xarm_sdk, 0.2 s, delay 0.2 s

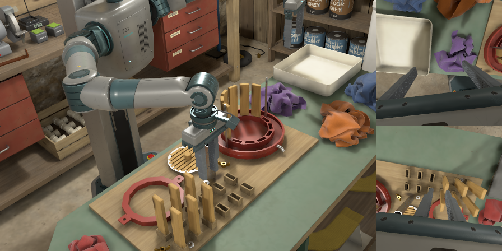R 705 -470 207, 0 1 -100, -23 -97 -1, 34. L 666 339 257, 0 0 -100, 0 -100 0, 128. Base. Camera 1143 -1193 967, -46 68 -58, 86 51 -9
right.set_servo_cartesian([705.3, -469.7, 207.1, -179.5, 0.3, -13.1])
right.set_gripper_position(226)
left.set_servo_cartesian([666.0, 339.2, 257.1, 180.0, 0.1, 0.0])
left.set_gripper_position(850)
base.move(0.0, 0.0, 0.0)

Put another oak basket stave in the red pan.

right.set_servo_cartesian([709.2, -494.6, 137.5, -179.8, 0.2, -14.4])
left.set_servo_cartesian([666.1, 339.2, 257.2, 179.9, 0.1, 0.0])
